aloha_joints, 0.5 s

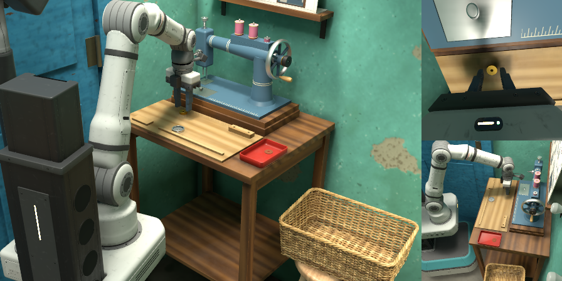R joints -2 16 102 0 61 19, 553 16 40, 1 1 -100, -30 -95 -1, 37. Torso joints 224. Base. Camera -974 -716 793, 82 34 -46, 39 -92 1
[-0.031, 0.285, 1.787, 0.006, 1.059, 0.330, 0.34, 0.224, 0.000, 0.000, 0.000]

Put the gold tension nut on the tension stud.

[-0.031, 0.303, 1.812, 0.006, 1.016, 0.331, 0.34, 0.224, 0.000, 0.000, 0.000]
